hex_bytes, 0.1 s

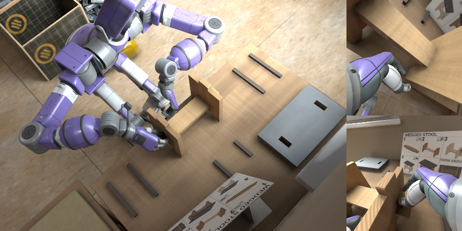R -180 1193 521, 43 81 39, 68 0 -73, 11, tips 15 28 124, 15 65 126, 7 43 74, -10 40 66. L -208 1285 640, -64 46 -62, -69 -70 18, 20, tips 15 -23 124, 15 -71 125, 6 -44 74, -10 -40 66. Base. Camera 1332, -10 89 45, 99 12 0

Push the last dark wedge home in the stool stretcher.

800800800800800800E338008008008008008008008008008008008007F67FD843800800800CBC800800800800800800800800800800800800800800800
